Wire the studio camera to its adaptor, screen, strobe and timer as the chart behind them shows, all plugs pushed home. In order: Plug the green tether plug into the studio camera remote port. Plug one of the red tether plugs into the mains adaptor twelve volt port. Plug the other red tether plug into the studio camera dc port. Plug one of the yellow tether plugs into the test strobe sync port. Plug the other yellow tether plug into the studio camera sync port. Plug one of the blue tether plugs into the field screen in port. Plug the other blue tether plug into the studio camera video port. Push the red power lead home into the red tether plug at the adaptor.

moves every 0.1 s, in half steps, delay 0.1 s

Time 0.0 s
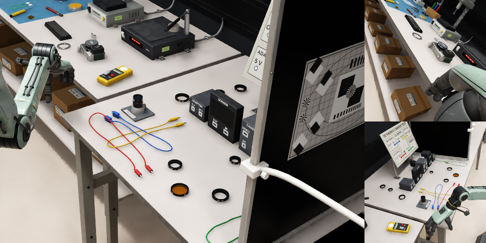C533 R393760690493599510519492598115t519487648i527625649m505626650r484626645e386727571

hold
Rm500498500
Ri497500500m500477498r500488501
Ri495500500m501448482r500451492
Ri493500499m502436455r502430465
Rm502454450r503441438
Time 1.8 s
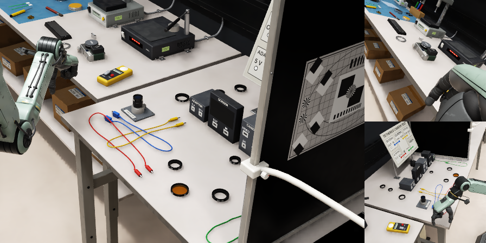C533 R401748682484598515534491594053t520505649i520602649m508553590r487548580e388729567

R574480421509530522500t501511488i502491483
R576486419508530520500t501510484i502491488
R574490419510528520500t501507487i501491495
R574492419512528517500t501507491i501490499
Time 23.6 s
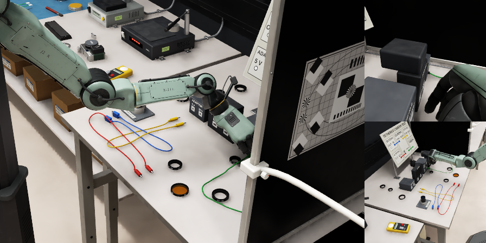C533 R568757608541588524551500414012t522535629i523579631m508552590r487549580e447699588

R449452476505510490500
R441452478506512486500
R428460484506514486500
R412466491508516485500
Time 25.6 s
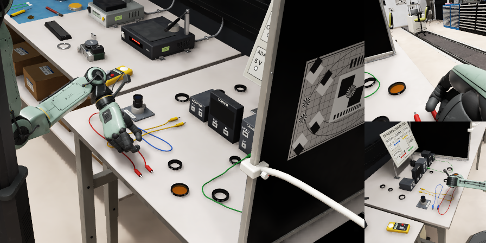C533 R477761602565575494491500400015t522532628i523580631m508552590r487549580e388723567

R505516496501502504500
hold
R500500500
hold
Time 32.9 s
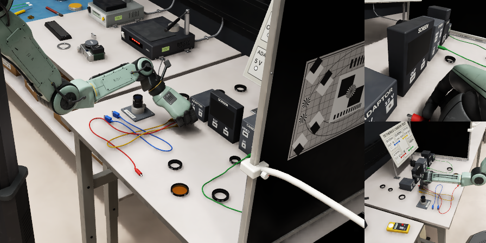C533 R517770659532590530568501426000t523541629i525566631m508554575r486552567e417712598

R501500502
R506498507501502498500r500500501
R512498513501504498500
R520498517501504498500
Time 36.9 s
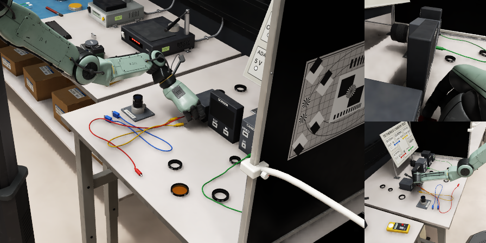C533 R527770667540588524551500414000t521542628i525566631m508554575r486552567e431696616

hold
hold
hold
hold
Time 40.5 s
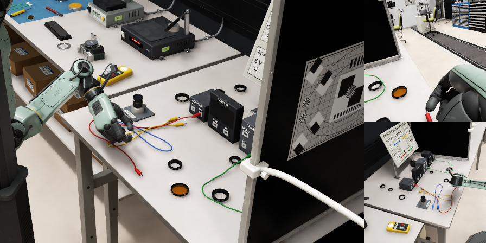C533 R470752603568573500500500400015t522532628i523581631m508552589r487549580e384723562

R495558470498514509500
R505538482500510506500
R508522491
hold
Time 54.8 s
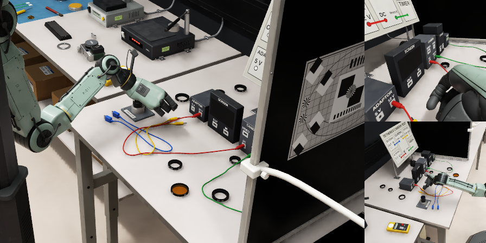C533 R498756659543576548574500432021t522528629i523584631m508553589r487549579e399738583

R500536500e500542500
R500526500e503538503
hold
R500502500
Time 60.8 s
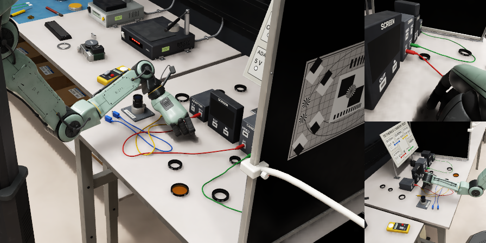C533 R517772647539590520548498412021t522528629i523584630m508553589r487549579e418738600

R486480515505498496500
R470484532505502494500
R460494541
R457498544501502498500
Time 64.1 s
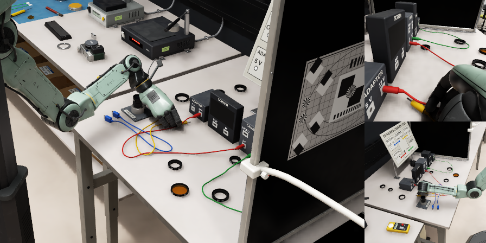C533 R507774664546586521543499410011t522536629i523579630m508552589r487549580e416735608

R502512501508498506500i499502505
R497512503508496506500i499502504
R491512505508494506500
R485510505508492506500i499501502
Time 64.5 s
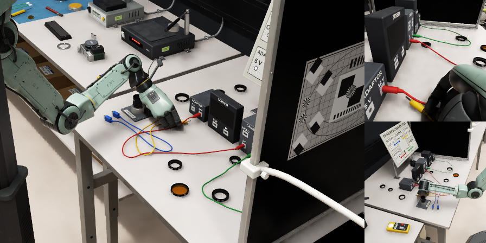C533 R506774665544586525544504410010t522536629i523578633m508552589r487549580e415736607

R480508504508490506500
R479506506506490507500i500500501
R478508504506490505500i500499499
R477508501505490503500
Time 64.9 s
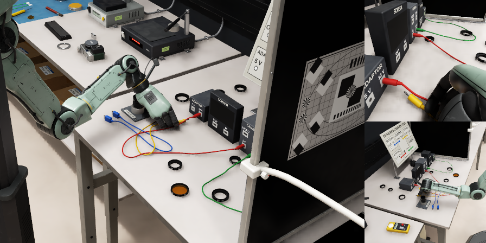C533 R502774666539586532550510414011t522536629i523579634m508552589r487549580e413738603

R475506495503488503500i500498498
R476504490501488502500
R479504485501490502500
R479502485501490502500i500500499
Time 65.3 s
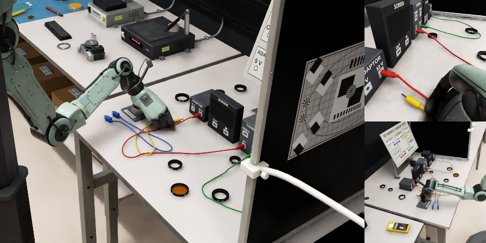C533 R497775664535586537557512419009t522536629i523577631m508552589r487549580e409741598

R478502484500490500500
R479498485500492500500
R482494489499494498500
R491484490497496497500
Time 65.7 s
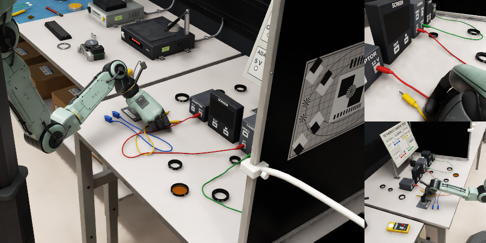C533 R493774661532586539562512423009t522536629i523577631m508552589r487549580e405744592

R499476490492498494500
R505476488489500491500
R508484485486500489500
R505492490
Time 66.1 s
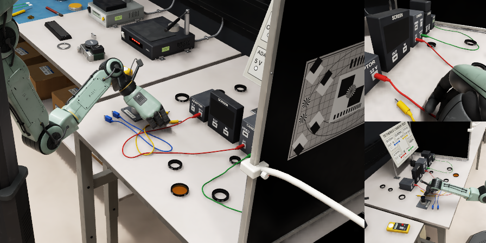C533 R493770658537587534564503423009t522536629i523577631m508552589r487549580e404745591

hold
hold
R505502503499510498500
R511502507499520498500
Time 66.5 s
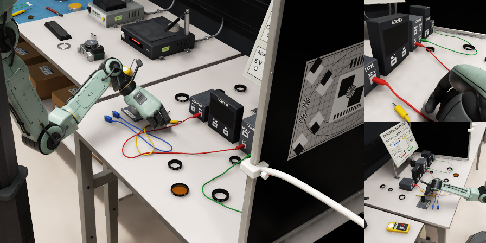C533 R494769657539587531563500422009t522536629i523577631m508552589r487549580e403745591

R516500512500528500500
R521502513501534502500
R521502513500536500500
R521500513500536500500
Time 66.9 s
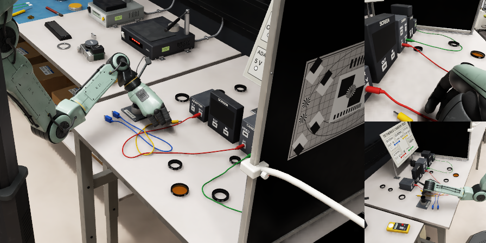C533 R498770659545587522544500410009t522536629i523577631m508552589r487549580e409740600

R521500515498536501500
R521502515498536501500
R519504513501534502500
R518506511501530502500
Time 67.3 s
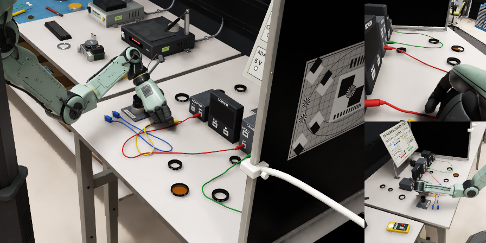C533 R503771662550587507514500401009t522536629i523577631m508552589r487549580e419729617

R510512505500520500500
R502518501
R501522502
R499520504
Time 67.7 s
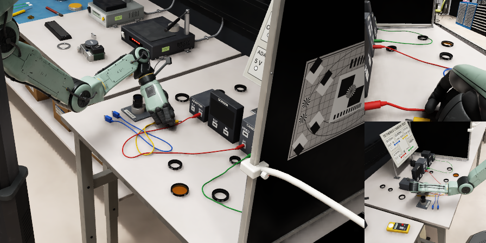C533 R504774663550586502505499400009t522536629i523577631m508552589r487549580e423724621

R500514506
R500508508
R500504506
Ri500499500
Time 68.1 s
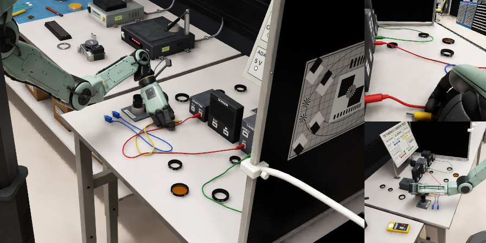C533 R505776664550586502505499400009t522536628i523577631m508552589r487549580e423723622

hold
hold
Rt500502500i501497500
Rt500504500i501495500
hold
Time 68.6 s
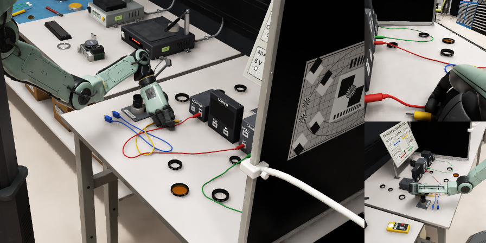C533 R504776664550586502505500400009t522537628i524577631m508552589r487549580e423723622

Ri500495500
Ri500495500
Ri500495500
Rt500502500i501495500
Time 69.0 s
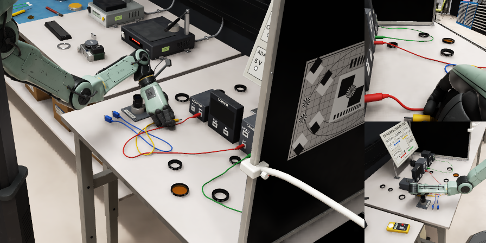C533 R504776664550586502505500400002t523540628i524571631m508552589r487549580e423723622

Rt500503500i501495500
Rt500499500i500499500
Rt500503499i500496498m500500499r500500499
Rt500507497i501493496m500500496r500500496
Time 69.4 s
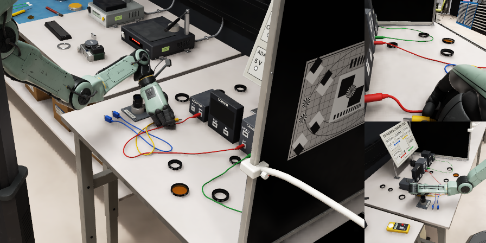C533 R504776664550586502505500400000t523541629i525568631m508552589r487549580e423723622

Rt501510496i502491495
Rm500500496r500500496
Rm500500496r500500497
Rt500509496m500500496r500500497
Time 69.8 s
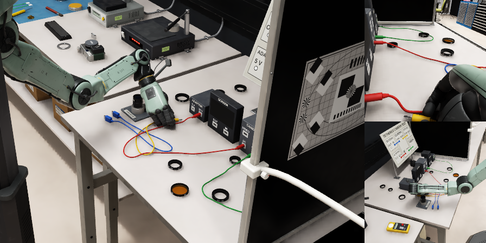C533 R504776664550586502505500400000t523542629i525567630m508553585r487549576e423723622

Rm500500496r500501497
Ri501492496m500500496r500501497
R500500500
R500492500m500500497r500501497
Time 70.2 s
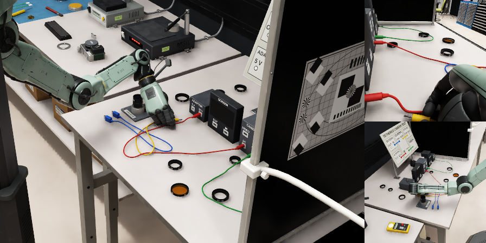C533 R504776664550586502505500400000t523542629i525567630m508553580r487550572e423723622

R501478496t500508496i501493497m500501497r500501497
R499458490501498496500t500505498i501495498
R500444479501496489500t500504498i501496498r500501499
R502438464500494487500
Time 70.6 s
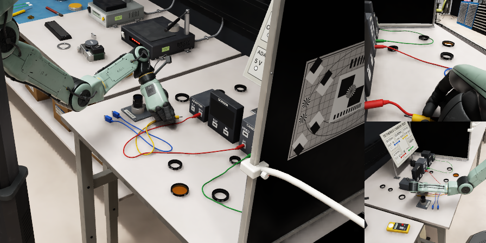C533 R504771664551586503506500400000t522542629i525567631m508554576r487551568e422724621

R505438448500492485500t501506497i501495497
R515446433501490483500i501494497
R526456419501490483500t501507497i501493497
R538468411501490483500t500508496i501492496
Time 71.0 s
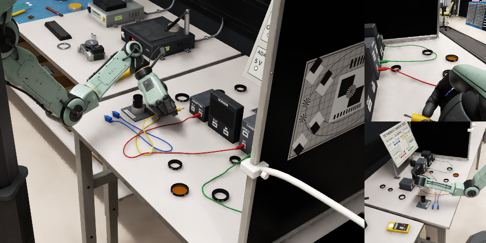C533 R506758653559580508512500401000t523542629i525567630m508554576r487551568e417733610

R548480410500490485500t501509496
R554488410500492487500
R559492413501490489500
R562494414500490492500
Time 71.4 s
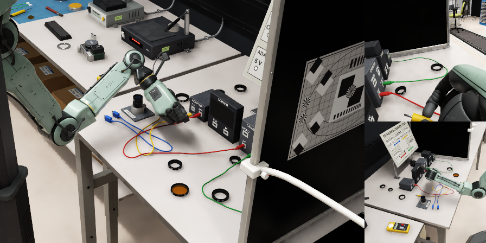C533 R519752632566573515521500402000t523543629i525567631m508554576r487551568e414742593

R563496412499490496500
R564500414499490498500
R566500415500490500500
R566502415497490505500
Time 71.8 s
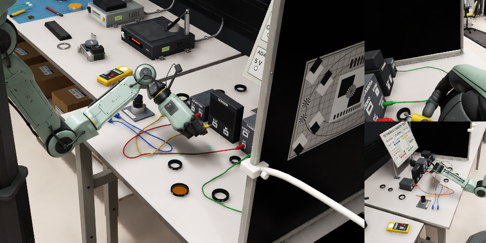C533 R531751615566572519528500404000t523543629i525567631m508554576r487551568e416743586

R567504417496490507500
R569508418497490509500
R571512422495490510500
R570522429493490512500
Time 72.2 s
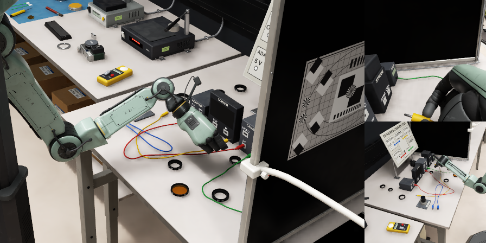C533 R546753597560576523536500407000t523543629i525567631m508554576r487551568e423741580

R571534437493490517500
R570546454491490517500
R567554473491490517500
R559552495490492516500
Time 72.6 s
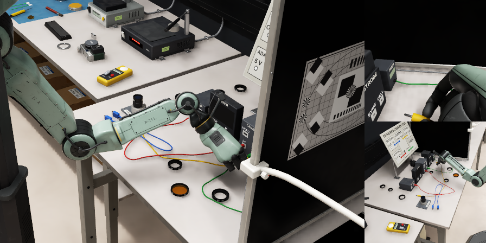C533 R561761584549584523544499410000t523543629i525567631m508554576r487551568e436736577

R548540506493494512500
R533524511496496507500
R517510509497498505500
R506504507
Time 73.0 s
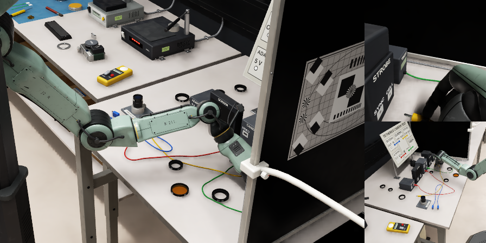C533 R572770584539590521548499412000t523543629i525567631m508554576r487551568e447728578

Rt500507497i502493496r500501499
Rt500504498i501495497
Ri501496498
Rr500499501
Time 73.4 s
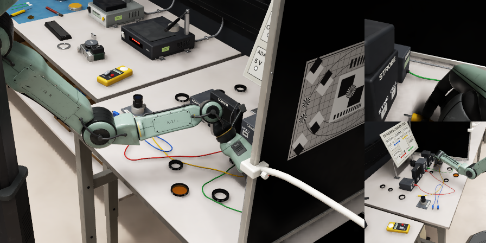C533 R572770585538590520548500412000t523542629i525567631m508554576r487552567e449726579

R502500501t500504498m500500501
R508498506500496500500
R516498512500492500500
R522496516500492500500
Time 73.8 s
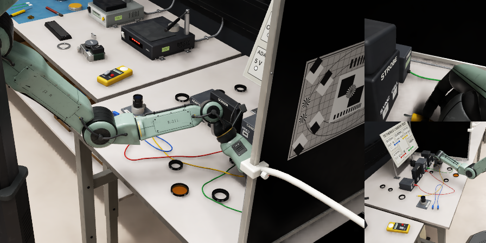C533 R573770586537590521549500413000t523542629i525567631m508554577r487551568e449726579

R522496516500492500500
R517498514500494500500
R513498509
R511500507
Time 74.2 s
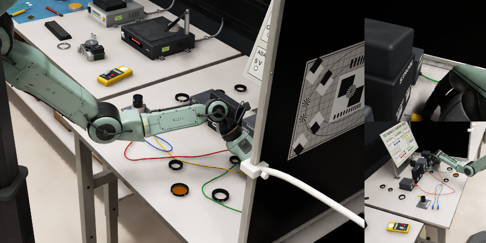C533 R578770589536591523554500416000t523542629i525567631m508554577r487551568e453722580

R508500506
R506498505
R503498503
Ri501495497
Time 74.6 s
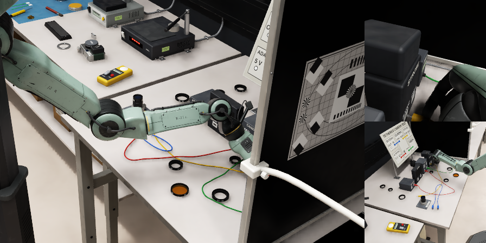C533 R579770590536590523554500416000t522542629i525567631m508554577r487551568e455720581

Rt501506498i501494497m500500499
Rt501506497i501493496
Rt501507497r500500499
R501500502t502512494i502488493m500500501r500500501
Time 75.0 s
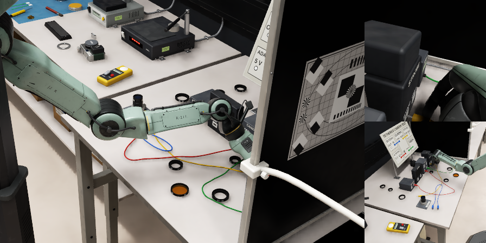C533 R580770590536590523554500416000t522542629i525567631m508554576r487551568e455720581

R503500503500502500500t503519489i504482488
R506500507t503521488i504480487r499500500
R509498508500504500500t503522488m500500499r500500499
R511496509500504500500i505479486
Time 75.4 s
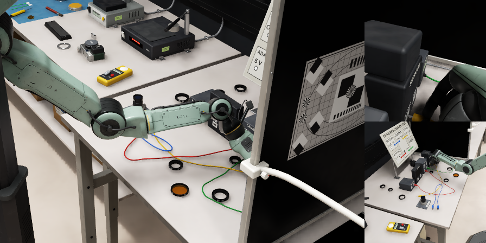C533 R580770591536590523554500416000t522543628i525567631m508554577r486551569e456720581

R512496511
R514496512500502500500
R516496512
R517496514
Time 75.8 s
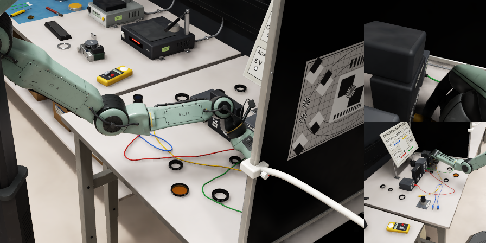C533 R581770592536591522552500414000t520544628i524567632m508554576r487551568e458717583

R517496514
R516496512t508520489i505478484
hold
hold
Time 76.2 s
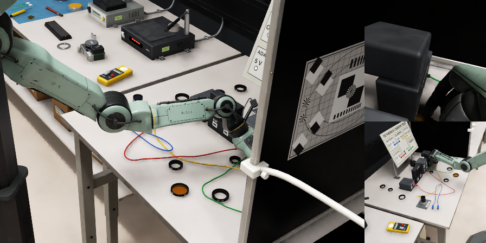C533 R582770593536591521551500414000t518544628i524567632m508554576r487551568e460715583

R505496503t504511495i502487492
R500500500t500501500i500499500
R498500499t500499500i500501500
hold
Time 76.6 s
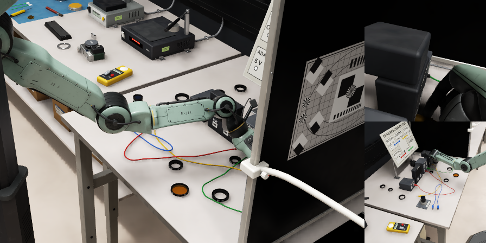C533 R582770593537591522552500414000t518544628i524567632m508554576r487551568e459716583

Rt500499500i500501500
Rt500498500
Rt500495500i500504499
Rt501495500i499507498m500499506r500498505
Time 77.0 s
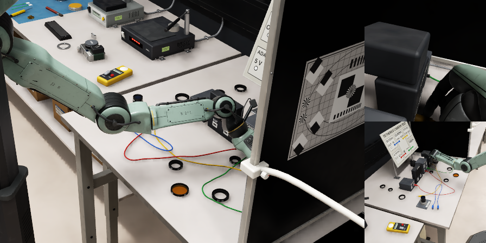C533 R582770593536591522551500414000t518543628i524569632m508554576r487551568e459716583

Rt502497501m500498509r500499506
R499498498t503499501i500502500m500499510r500499506
R497494497t503497500i500502500m500500507r500499507
R489484493t502493500i500505500m500501504
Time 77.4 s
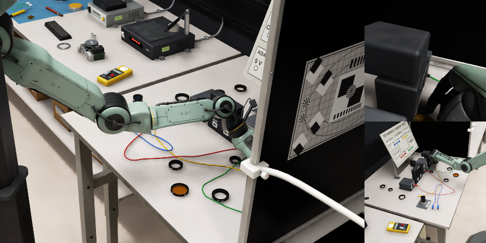C533 R582770593536591522551500414006t520538629i524576630m508552584r487550573e459716583

R477468486t501495500i499505500m500501503r500499504
R467452481
R459438483r500500501
R455426490
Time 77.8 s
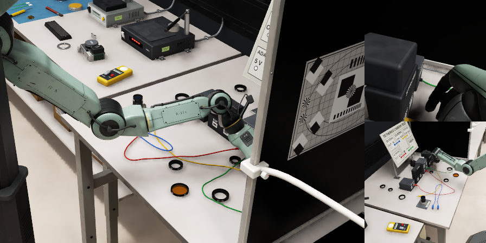C533 R578763590537590522551500414015t522533629i523580631m508553589r487548579e454721581

R454420506
R454416520500500500500
R452420533
R450426542500502500500
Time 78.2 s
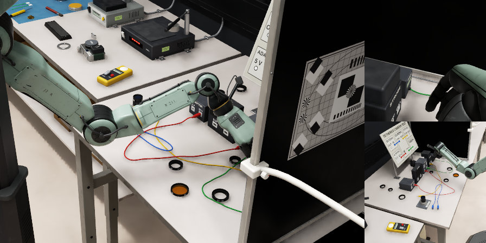C533 R567746591537590522551499414015t522532629i523580631m508553590r487548580e449726581

R445438552502502499500
R439450560502500499500
R432464566501500498500
R429474569
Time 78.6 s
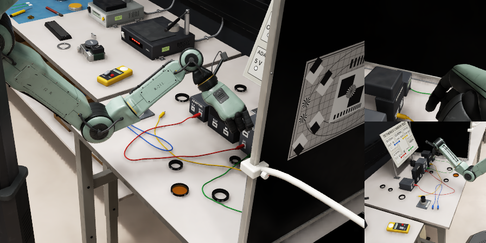C533 R555732601539589522551499414015t522532629i523580631m508553590r487548580e445728587

R428480572502502499500
R426486573501502498500
R426492573501500498500
R426496573503500497500
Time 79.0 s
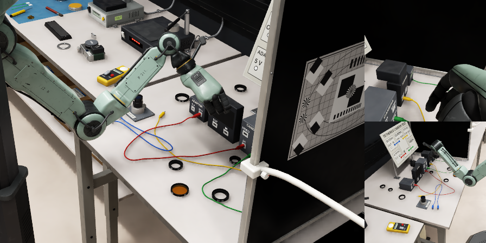C533 R539727617542588523550499413015t522532629i523580631m508553590r487548580e437731594

R426498573503502497500
R426500573
R424504573501500498500
R424508573503500497500
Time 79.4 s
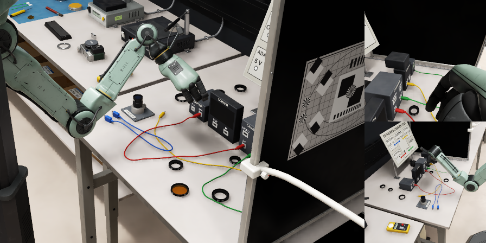C533 R522726632544586524549499413015t522532629i523580631m508553590r487548580e428733600

R426510573503502497500
R428514572503502495500
R427522570503502495500
R428528568503502497500
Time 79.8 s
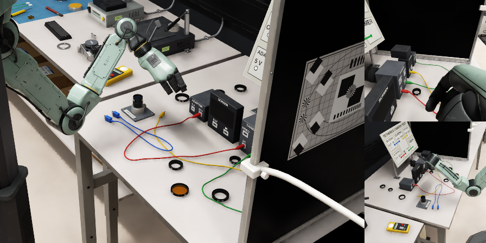C533 R506728648548584525548499412015t522532629i523580631m508553590r487548580e418735606

R432538566503500497500
R437550561505500494500
R445564552505502494500
R451572546503502495500
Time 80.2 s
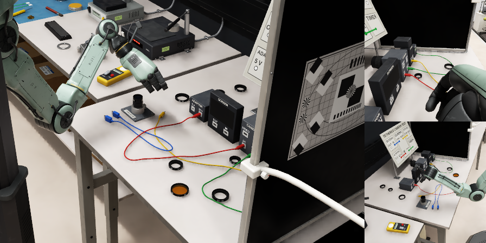C533 R491737663552581527547499412015t522532629i523580631m508553590r487548580e409737608

R462582541503500495500
R472584533505500496500
R485576526505500496500
R497562518503500497500
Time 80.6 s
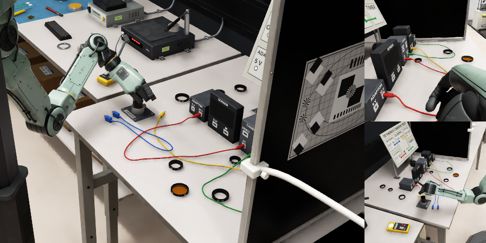C533 R482754672556578528545499411015t522532629i523580631m508553590r487548580e402739606

R503540511501500498500
R506524505
Rt497500500
R501502498
